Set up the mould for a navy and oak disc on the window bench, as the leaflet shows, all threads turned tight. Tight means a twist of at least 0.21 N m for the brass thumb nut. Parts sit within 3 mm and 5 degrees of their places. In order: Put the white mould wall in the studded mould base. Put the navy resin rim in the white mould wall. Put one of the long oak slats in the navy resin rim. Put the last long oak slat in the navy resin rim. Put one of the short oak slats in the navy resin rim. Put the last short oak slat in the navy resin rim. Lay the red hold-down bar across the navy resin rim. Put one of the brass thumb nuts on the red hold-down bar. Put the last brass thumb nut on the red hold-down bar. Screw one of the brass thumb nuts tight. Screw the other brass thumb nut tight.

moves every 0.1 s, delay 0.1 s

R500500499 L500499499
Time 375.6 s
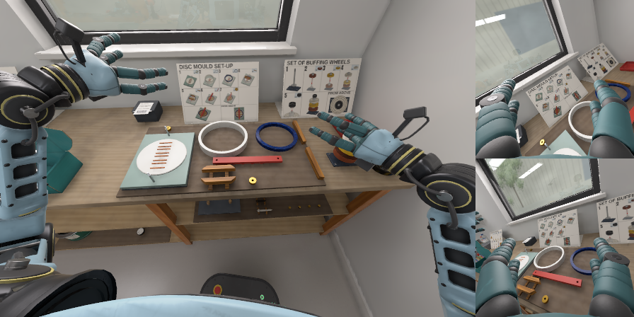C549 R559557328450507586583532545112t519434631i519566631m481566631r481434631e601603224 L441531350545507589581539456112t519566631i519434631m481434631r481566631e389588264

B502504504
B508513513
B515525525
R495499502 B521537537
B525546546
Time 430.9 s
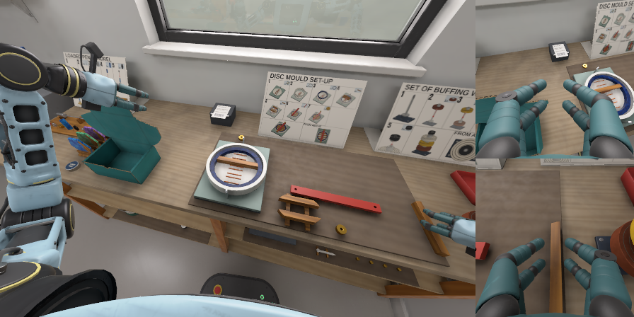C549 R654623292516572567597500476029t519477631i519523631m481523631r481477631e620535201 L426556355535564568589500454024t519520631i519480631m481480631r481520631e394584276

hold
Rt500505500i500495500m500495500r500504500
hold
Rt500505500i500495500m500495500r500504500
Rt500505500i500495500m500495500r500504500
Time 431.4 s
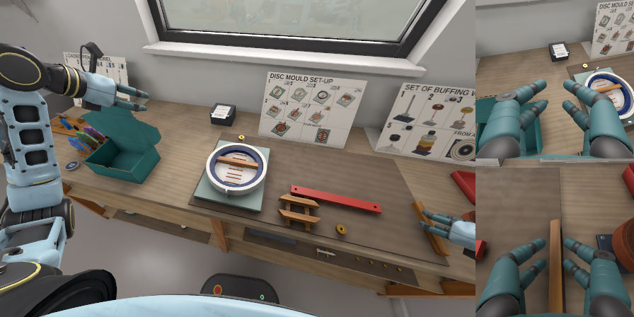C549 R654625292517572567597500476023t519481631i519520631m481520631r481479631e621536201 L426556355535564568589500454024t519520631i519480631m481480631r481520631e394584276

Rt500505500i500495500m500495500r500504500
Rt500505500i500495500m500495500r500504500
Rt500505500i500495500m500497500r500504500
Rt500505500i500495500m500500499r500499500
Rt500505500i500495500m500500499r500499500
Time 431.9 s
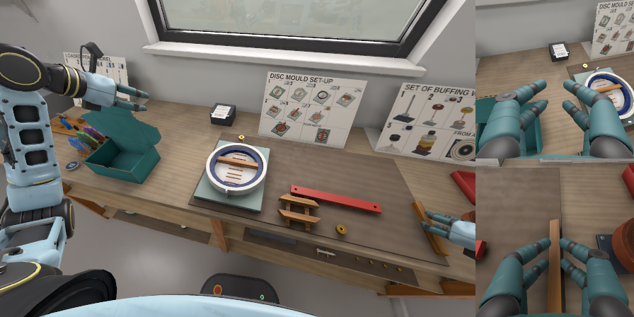C549 R654625292517572567597500476009t519488631i519513631m481516632r481483631e620536201 L426556355535564568589500454024t519520631i519480631m481480631r481520631e394584276

Rt500505500i500495500
Rt500505500i500495500
Ri500495500
Rt500505497i500492496m500491497r500510497
Rt500507496i500488494m500487495r500514495
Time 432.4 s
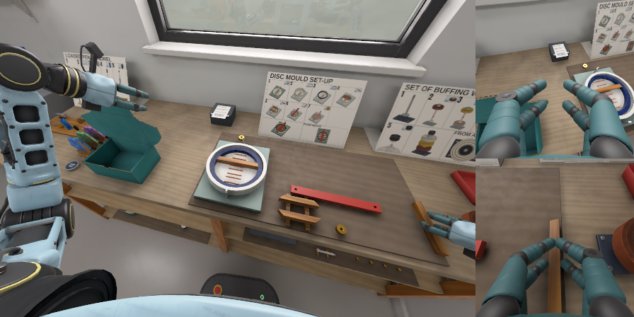C549 R654625292517572567597500476000t518494632i519508632m481516631r481482631e621536201 L426556355535564568589500454024t519520631i519480631m481480631r481520631e394584276

R499497499t500502498i500496497m500495498r500505498
R499482500i500497498m500496499
R497464500t500501499i500498498
R487449503500497500500
R472445508500492500500
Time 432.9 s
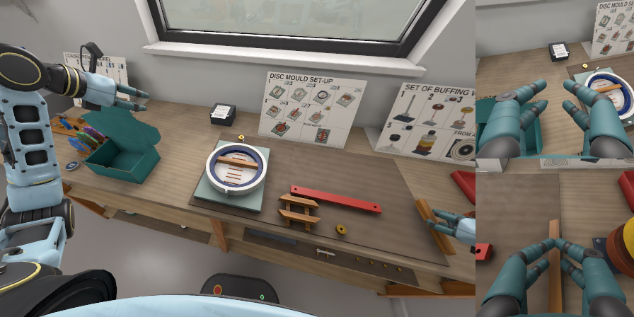C549 R654618292517572567597500476000t519494630i519507630m481516631r481484631e619533200 L426556355535564568589501454024t519520631i519480631m481480631r481520631e394584276

R453457514500487501500i500497499
R439474519500482501500
R429489522500480501500
R426495523501478500500
R424498523501478500500
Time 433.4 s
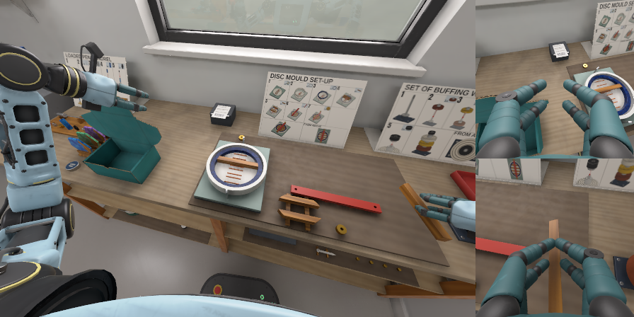C549 R633605299503572569600500496000t519494630i519507630m481516631r481484631e615524198 L426556355535564568589500454024t519520631i519480631m481480631r481520631e394584276

R423499523501478501500
R422500524500477501500e509497530
R422500524500477501500e510500534
R422500524500477501500e511504537
R422499524501478501500e513514537
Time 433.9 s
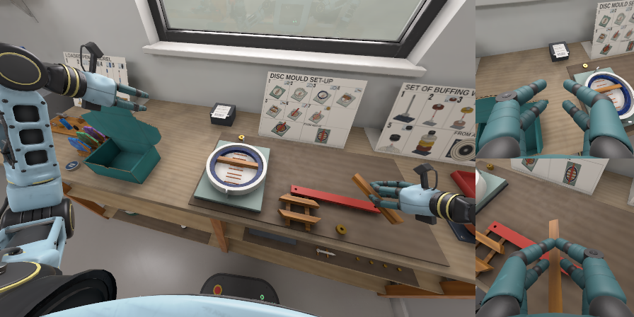C549 R602605309482573566596500527000t519494630i519507630m481516631r481484631e618521208 L426556355535564568589500454024t519520631i519480631m481480631r481520631e394584276

R422499524501478501500
R423500523501478501500
R431499521501480501500
R443498518501484501500
R451498517501486501500e497622518
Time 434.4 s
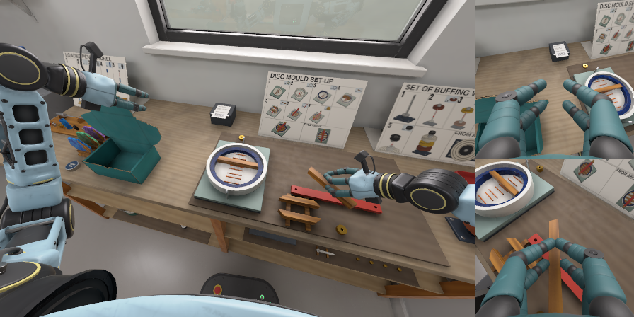C549 R571605318462573557584500555000t519494630i519507630m481516631r481484631e625535221 L426556355535564568589500454024t519520631i519480631m481480631r481520631e394584276

R447498518501485501500
R435498521501482501500
R425498524501479500500
R421498524501478500500
R421498524501478500500
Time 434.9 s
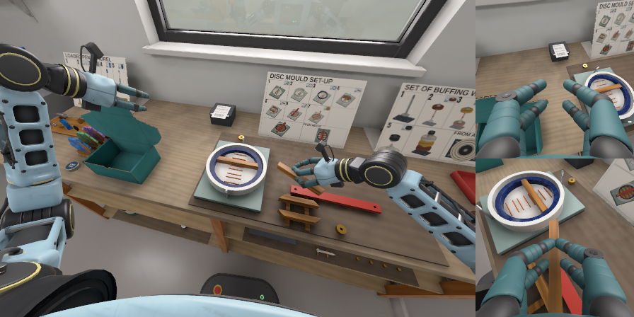C549 R547605327449572547568501573000t519494630i519507630m481516631r481484631e618580236 L426556355535564568589500454024t519520631i519480631m481480631r481520631e394584276

R422498523501478500500
R423498523500479500500
R424499523500479500500
R425501523501479500500
R427504522501479501500
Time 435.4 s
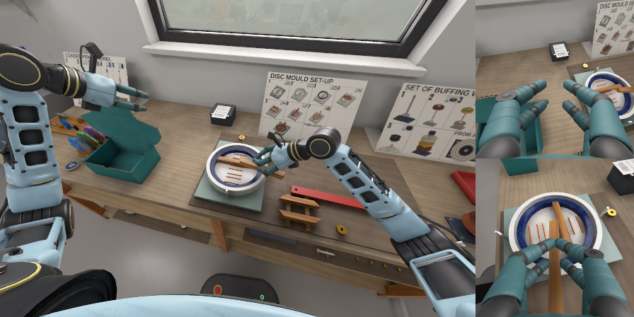C549 R515605336437573529543501590000t519494630i519507630m481516631r481484631e597590262 L426556355535564568589500454024t519520631i519480631m481480631r481520631e394584276

R441511518501483501500
R457518512501488501500
R477517506
R491511502
R499505501
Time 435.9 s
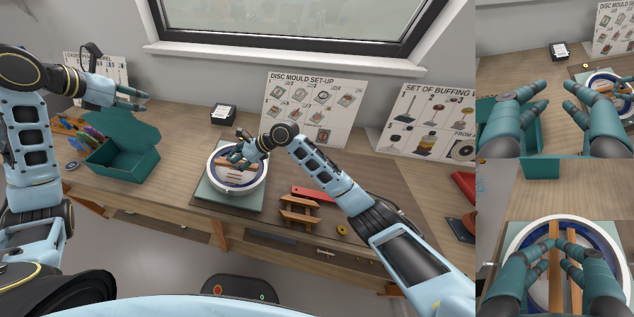C549 R494610342433572516523500597000t519494630i519507630m481516631r481484631e579590276 L426557354535564568589500454024t519520631i519480631m481480631r481520631e395584275

hold
hold
hold
hold
hold
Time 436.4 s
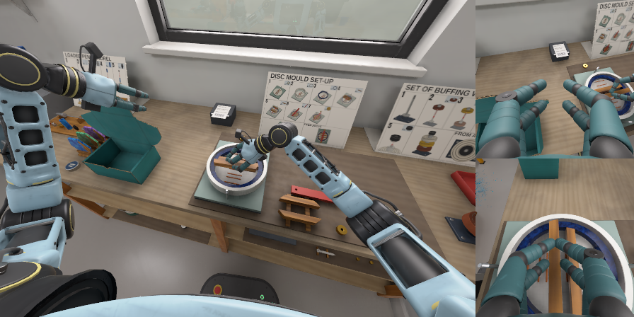C549 R494611343432572516524500597000t519494630i519507630m481516631r481484631e578590276 L426557354535564568589500454024t519520631i519480631m481480631r481520631e394584276

hold
hold
hold
R502499499
R503499499
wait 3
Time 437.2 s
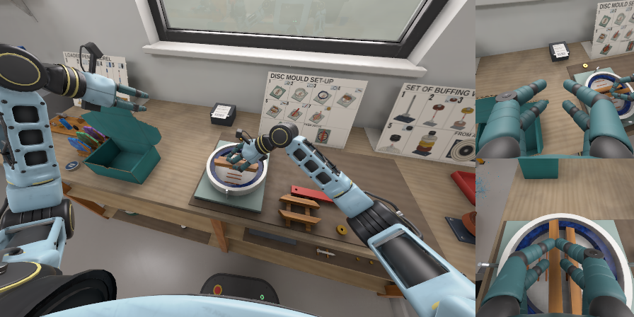C549 R495611343432572516524500597000t519494630i519507630m481516631r481484631e578590275 L426557354535564568589500454024t519520631i519480631m481480631r481520631e394584276

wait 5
R500501499500501500500
R500502499500502500500
R500504499
R501505499
R501505499
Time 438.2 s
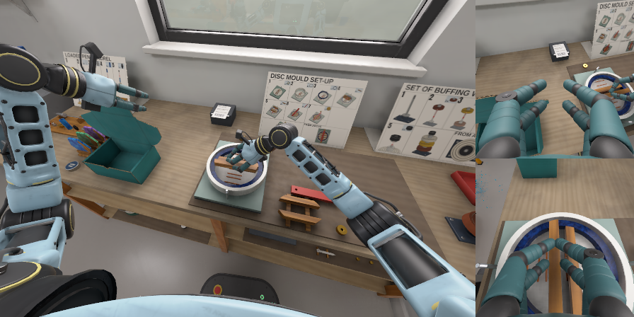C549 R494612343433572518525500597000t519494630i519507630m481516631r481484631e578591275 L426557354535564568589500454024t519520631i519480631m481480631r481520631e394584276

R501505499
R501505499
R501506498
R501505497
R500505496
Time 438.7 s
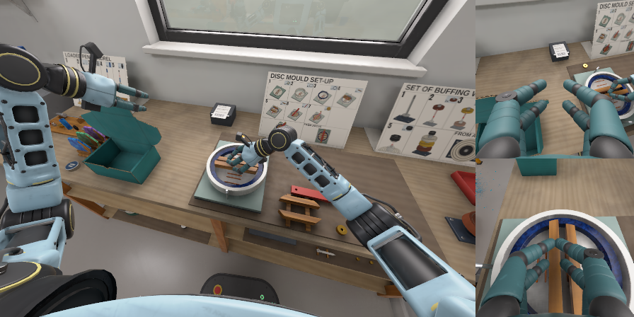C549 R494614343433572518525500597000t519494630i519507630m481516631r481484631e578591275 L426557354535564568589500454024t519520631i519480631m481480631r481520631e394584276

R500504495
R500504495
R500504496
R501505498
R501506499
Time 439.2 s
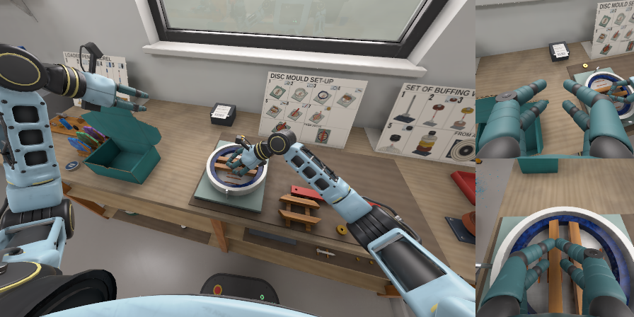C549 R494616341433572518526500597000t519494630i519507630m481516631r481484631e579593273 L426557354535564568589500454024t519520631i519480631m481480631r481520631e394584276

R501506499
hold
R501502498
hold
Rr500504499
